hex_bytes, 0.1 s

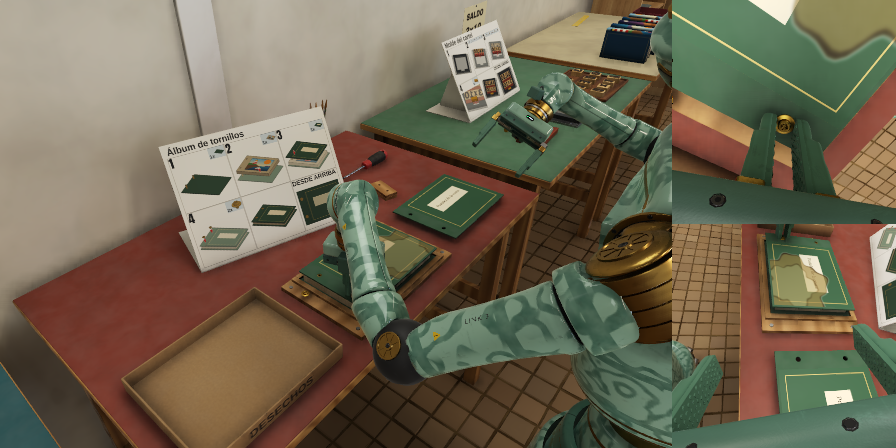R 358 525 1011, -69 55 -48, -71 -37 59, 110. L 16 676 736, 1 100 -1, 92 -1 -38, 14. Base. Camera 1554, -2 57 82, 100 3 0

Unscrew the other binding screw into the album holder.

8008008008008008000007FA80180B800800800DE3800800800
